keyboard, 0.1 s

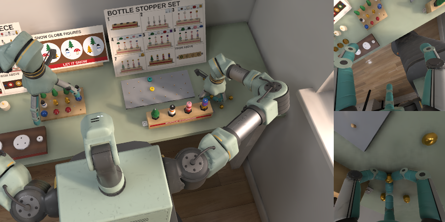R 234 1314 774, 0 100 0, 92 0 39, 13, tips 0 -15 132, 12 7 132, -13 7 132. L -332 940 540, 0 100 0, 98 0 22, 142, tips 0 82 147, 71 -41 147, -71 -41 147. Base. Camera 1315, 3 88 47, 100 -3 0

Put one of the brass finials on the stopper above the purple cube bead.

R> r8 x13
